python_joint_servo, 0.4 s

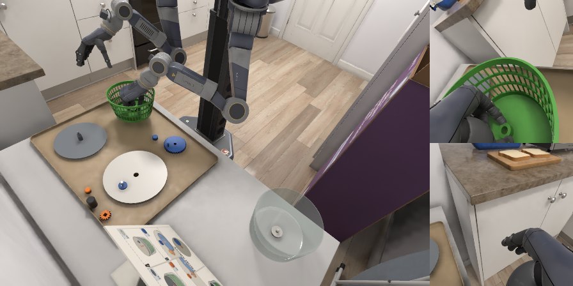R joints -65 18 70 129 -17 -90 41, 449 -199 159, 33 39 -86, 67 -74 -7, 96, tips 15 -12 123, 21 106 124, 4 106 125, -13 107 122, -28 104 102. L joints 39 36 -84 109 26 -74 21, 429 14 68, 0 0 -100, -81 59 0, 9, tips 15 -30 124, 15 -63 125, 6 -45 63, -10 -42 57, -22 -42 52. Torso joints 507. Base. Camera 786 674 726, -55 -37 -75, -68 72 14
right.servo_j([-1.129, 0.312, 1.213, 2.251, -0.298, -1.570, 0.717])
right.gripper.move(0.096)
right.move_thumb(0.015, -0.012, 0.123)
right.move_index(0.021, 0.106, 0.124)
right.move_middle(0.004, 0.106, 0.125)
right.move_ring(-0.013, 0.107, 0.122)
right.move_little(-0.028, 0.104, 0.102)
left.servo_j([0.678, 0.636, -1.459, 1.896, 0.446, -1.288, 0.367])
left.gripper.move(0.009)
left.move_thumb(0.015, -0.030, 0.124)
left.move_index(0.015, -0.063, 0.125)
left.move_middle(0.006, -0.045, 0.063)
left.move_ring(-0.010, -0.042, 0.057)
left.move_little(-0.022, -0.042, 0.052)
torso.move(0.507)
base.move(0.000, 0.000, 0.000)

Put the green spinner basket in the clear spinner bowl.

right.servo_j([-1.125, 0.317, 1.210, 2.251, -0.301, -1.573, 0.713])
left.servo_j([0.847, 0.707, -1.340, 1.994, 0.536, -1.433, 0.387])
left.gripper.move(0.000)
left.move_thumb(0.017, -0.047, 0.119)
left.move_index(0.018, -0.047, 0.119)
left.move_ring(-0.010, -0.043, 0.056)
left.move_little(-0.022, -0.042, 0.051)
